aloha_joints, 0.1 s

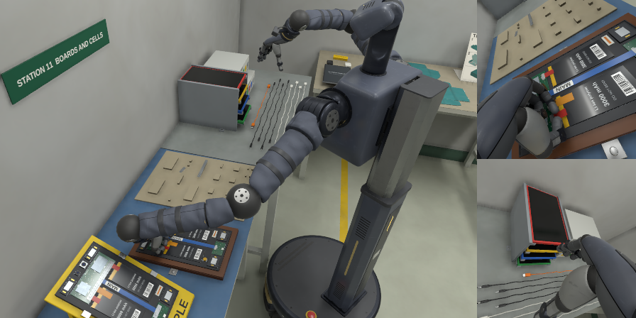R joints 109 27 -85 110 -106 93 -98, 505 -38 378, 0 0 -100, 100 0 0, 96, tips 15 -12 123, 21 106 124, 4 106 125, -13 107 122, -28 104 102. L joints -14 63 25 44 96 -94 -103, 251 669 18, -14 -6 -99, -62 78 4, 0, tips 17 -35 106, 19 -56 108, 7 -44 68, -10 -41 61, -22 -40 55. Torso joints 689. Base. Camera -428 1020 957, 57 -55 -61, -67 -74 5
[-0.236, 1.095, 0.443, 0.771, 1.682, -1.646, -1.798, 0.00, 0.017, -0.035, 0.106, 0.019, -0.056, 0.108, 0.007, -0.044, 0.068, -0.010, -0.041, 0.061, -0.022, -0.040, 0.055, 1.901, 0.472, -1.477, 1.924, -1.852, 1.619, -1.710, 1.00, 0.015, -0.012, 0.123, 0.021, 0.106, 0.124, 0.004, 0.106, 0.125, -0.013, 0.107, 0.122, -0.028, 0.104, 0.102, 0.689, 0.000, 0.000, 0.000]

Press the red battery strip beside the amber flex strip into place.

[-0.167, 1.110, 0.395, 0.704, 1.685, -1.700, -1.872, 0.00, 0.018, -0.040, 0.104, 0.020, -0.051, 0.106, 0.007, -0.044, 0.068, -0.010, -0.041, 0.061, -0.021, -0.040, 0.055, 1.900, 0.472, -1.477, 1.923, -1.853, 1.618, -1.711, 1.00, 0.015, -0.012, 0.123, 0.021, 0.106, 0.124, 0.004, 0.106, 0.125, -0.013, 0.107, 0.122, -0.028, 0.104, 0.102, 0.689, 0.000, 0.000, 0.000]
